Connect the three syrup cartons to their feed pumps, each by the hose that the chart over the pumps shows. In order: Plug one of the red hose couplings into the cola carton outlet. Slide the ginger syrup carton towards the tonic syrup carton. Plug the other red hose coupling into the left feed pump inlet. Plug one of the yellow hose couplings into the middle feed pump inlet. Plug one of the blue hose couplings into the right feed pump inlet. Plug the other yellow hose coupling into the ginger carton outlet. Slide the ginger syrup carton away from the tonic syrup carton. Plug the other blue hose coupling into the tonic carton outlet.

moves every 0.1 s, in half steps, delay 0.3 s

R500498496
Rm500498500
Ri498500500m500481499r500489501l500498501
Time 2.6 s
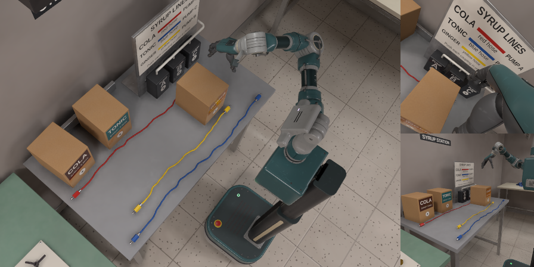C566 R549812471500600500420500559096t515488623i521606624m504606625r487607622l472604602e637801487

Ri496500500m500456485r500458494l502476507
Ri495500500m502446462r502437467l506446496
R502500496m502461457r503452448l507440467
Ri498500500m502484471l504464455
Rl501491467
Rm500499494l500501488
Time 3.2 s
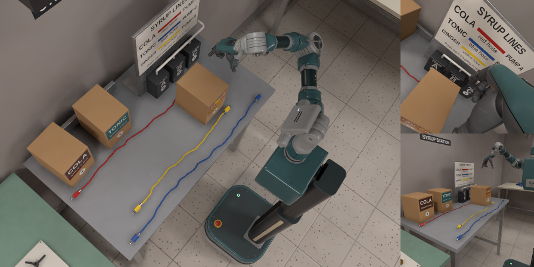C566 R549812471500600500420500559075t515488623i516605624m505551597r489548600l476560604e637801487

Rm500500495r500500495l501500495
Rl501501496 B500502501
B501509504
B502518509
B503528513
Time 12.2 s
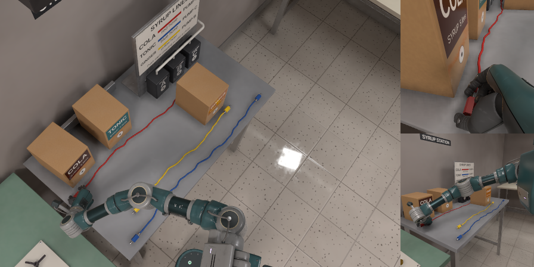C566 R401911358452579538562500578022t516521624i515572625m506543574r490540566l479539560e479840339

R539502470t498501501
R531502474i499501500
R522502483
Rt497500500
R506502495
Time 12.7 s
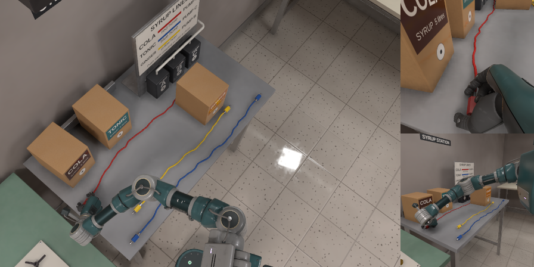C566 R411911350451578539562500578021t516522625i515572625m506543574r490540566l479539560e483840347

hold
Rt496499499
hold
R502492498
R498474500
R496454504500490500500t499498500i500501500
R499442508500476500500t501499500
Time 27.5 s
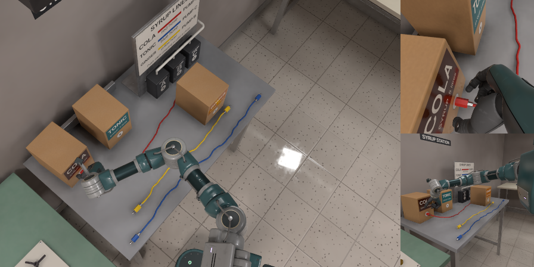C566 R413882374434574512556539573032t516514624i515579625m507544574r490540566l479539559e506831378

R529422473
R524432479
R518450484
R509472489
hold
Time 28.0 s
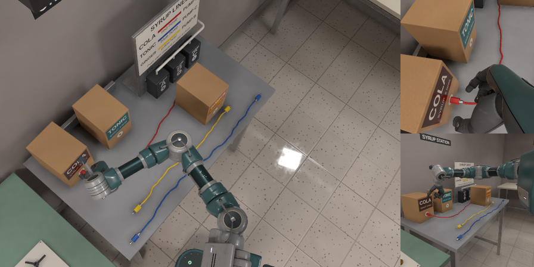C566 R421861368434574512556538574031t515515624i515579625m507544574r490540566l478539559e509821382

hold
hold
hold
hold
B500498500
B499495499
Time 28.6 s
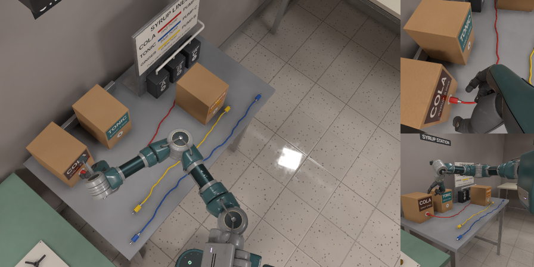C566 R422856366434574512556538573031t515515624i515579625m507544574r490540566l478539559e509819382

B499489497
B498483495
B497477493
B496472492
B496468491
B495464490
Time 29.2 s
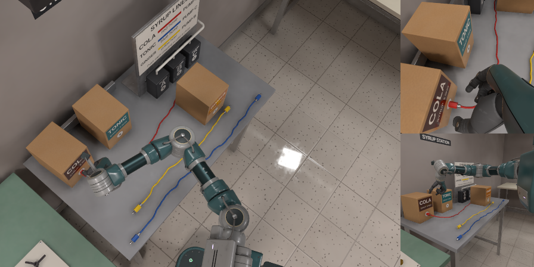C566 R425856373434574512557538573031t515515624i515579625m507544574r490540566l478539559e514819389

B495460488
B494456487
B494453487
B494451486
B493449485
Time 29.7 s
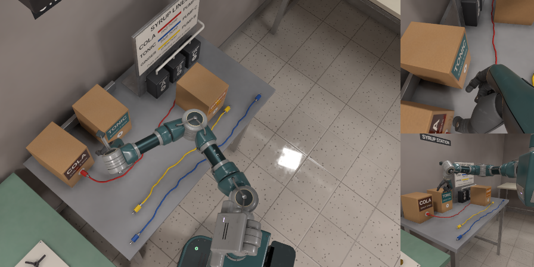C566 R436856393435574515559538571031t515515624i515579625m507544574r490540566l478539559e524819405

B493448485
B493448486
B493448485
B493449485
B494450486
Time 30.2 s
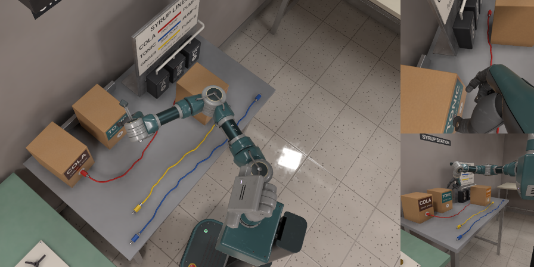C566 R455856425435574518563538568031t515515624i515579625m507544574r490540566l478539559e543819431

B494452487
B494455487
B495458488
B495462489
B496466490
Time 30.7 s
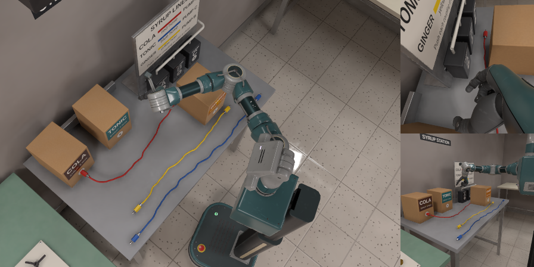C566 R475856456437574522567538564031t515515624i515579625m507544574r490540566l478539559e563819457

B496471492
B497476493
B498481495
B498486496
B499492498
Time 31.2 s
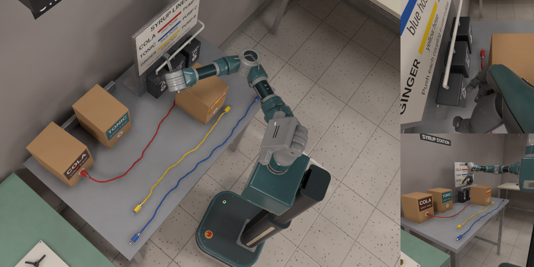C566 R491856477437574524569538561031t515515624i515579625m507544574r490540566l478539559e579819476

hold
hold
R512490515500492500500t500498500i500501500
R528482535498482502500t500493500i500507500
R546476555496474504500t500487500i500512500
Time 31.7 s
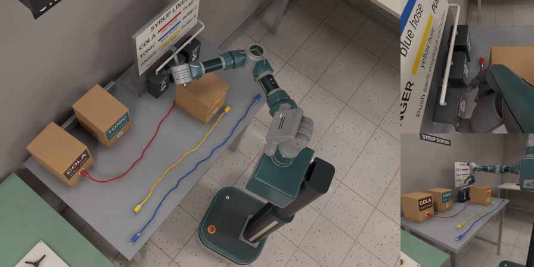C566 R496856484438574525570538560031t515515624i515579625m507544574r490540566l478539559e584819481

R553474565496468504500i500511500
R555474562496466504500
R555480556496464504500
R554486550496464502500
R554492548496464502500
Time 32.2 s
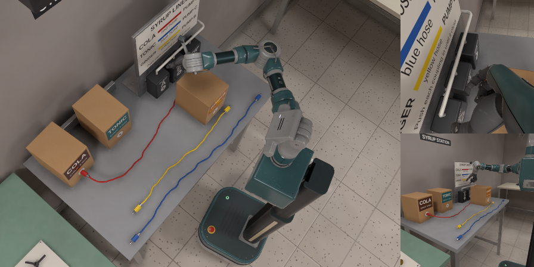C566 R504852495433573512557541571047t515504624i515590625m507544574r490540566l478539559e601817486

R553496544496464502500
R553500540494466503500
R552504536494466503500
R550508531496464502500
R549512525496464502500
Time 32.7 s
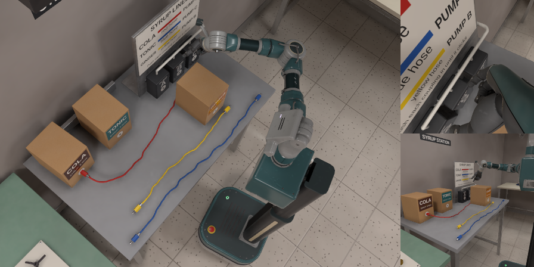C566 R520848510432571483526546585051t516502624i515592625m507544574r490540566l478539559e630815485

R546518519494464501500
R544522515494464501500
R543526509496464500500
R541532504496466500500
R538536498496466500500
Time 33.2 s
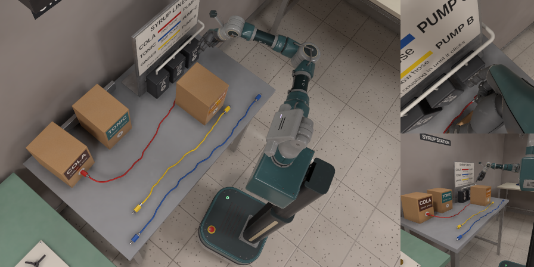C566 R533852517441568457496551586051t516502624i515592625m507544574r490540566l478539559e641815482

R535540492496464498500
R535546486496464498500
R532552478496464498500
R529558471496464498500
R524564463496464498500
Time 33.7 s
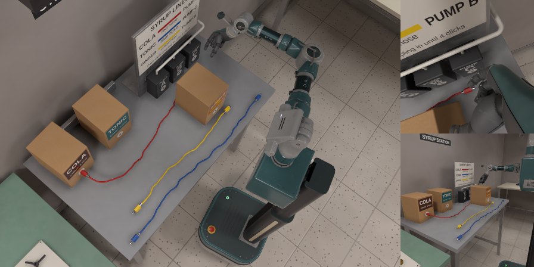C566 R543861517456566439471554579051t516502624i515592625m507544574r490540566l478539559e643815482

R519570456496466498500
R517574450496466496500
R514574448496468496500
R509560455496476498500
R504542465498484498500
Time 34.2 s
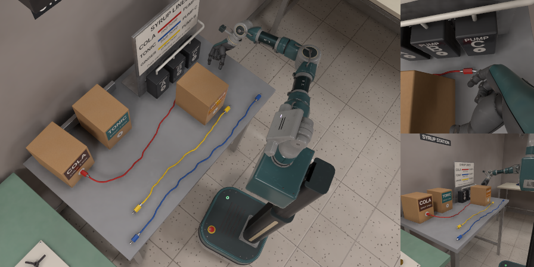C566 R552880508482563424446558561051t516502624i515592625m507544574r490540566l478539559e641819482

R504520481
R503506492
hold
hold
hold
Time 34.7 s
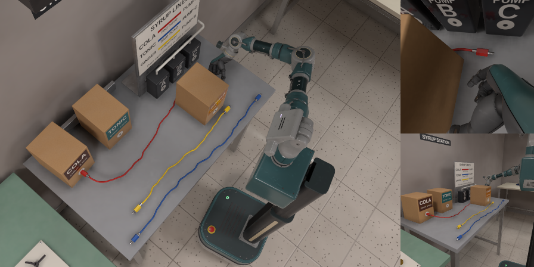C566 R554892499497561421438561549051t516502624i515592625m507544574r490540566l478539559e638822483

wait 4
R495500492
R490504485
R485506477500498502500
R483508474
R476508466e490496503
R471506457e488498503
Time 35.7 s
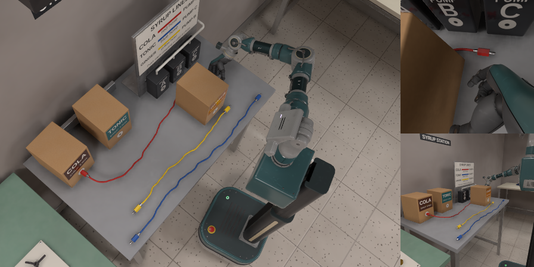C566 R553893498496561421438561550051t516502624i515592625m507544574r490540566l478539559e638822483

R466500451
R461502438
R451502421t507500501i504500501
R439502404t510500501i505500501
R437504404t513500502
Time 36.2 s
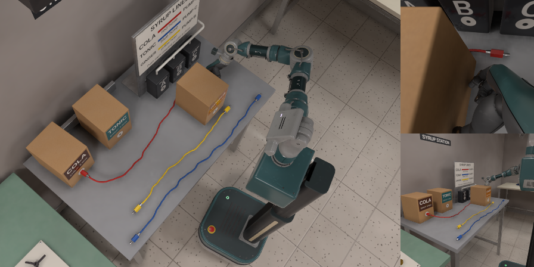C566 R548894492496562422438560551051t509501623i512592625m507544574r490540566l478539559e637822483

R446504415t514500502i506498502
R456502428t515500501i506498501
R458500432t515500501i506498501
R456500428t507508501i503491501r500500499
R453498425t505521500i503477500m500500497r500500497l500500498
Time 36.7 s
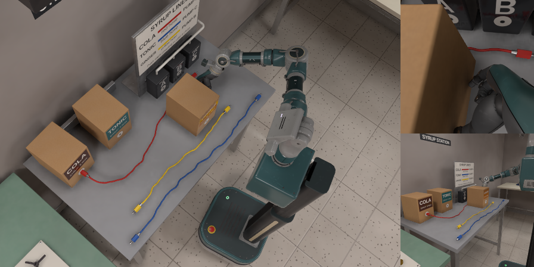C566 R536894475496562422438560551051t509502624i513593625m507544574r490540566l478539559e631824484

R451498421t505531498i503468498l501500497e460508504
R451500421t505526498i504471499m500500497r500500497
R453496419t504507500i504484500m500500497r500500497l501501498
R455494422t503491501i503498500m500500497r500500497l501501498
R455494424t503486501i502503500m500500497r500500497l500500498
